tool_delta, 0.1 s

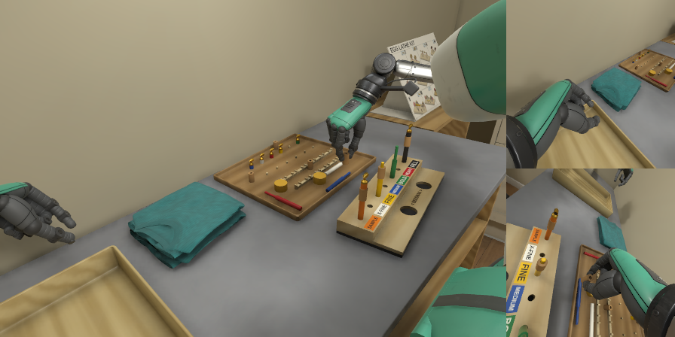R 204 374 724, -1 100 -1, -89 -2 -46, 2, tips 16 36 124, 16 60 125, 7 45 63, -10 41 57, -22 41 52. L -306 298 390, 53 82 23, 39 1 -92, 11, tips 15 -28 125, 15 -65 125, 6 -44 74, -10 -40 66, -22 -39 60. Base. Camera 489, -3 48 88, 100 7 0

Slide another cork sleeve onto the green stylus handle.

R520457476500500503498t501513496i502487496m500500499r500500500l500500500 L500500500500500500499t500500500i500500501m500500500r500500500l500500500 B500500500
